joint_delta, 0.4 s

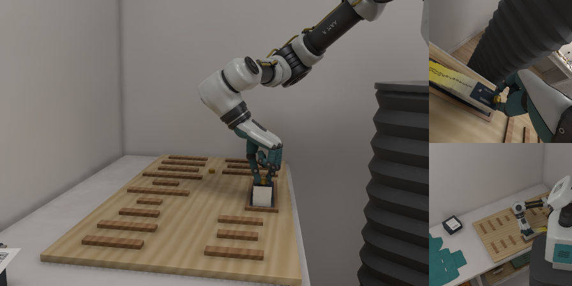R joints -16 54 115 88 -100 -104, 217 -341 89, -1 1 -100, -61 79 2, 1, tips 7 35 125, 25 57 126, 6 45 70, -10 42 62, -21 41 56. Torso joints 443. Base. Camera 907 210 341, -68 -71 -20, -72 69 2

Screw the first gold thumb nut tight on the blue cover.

R499501499500501499499t514515494i494487494m500500500r500500499l500500500 B500500500
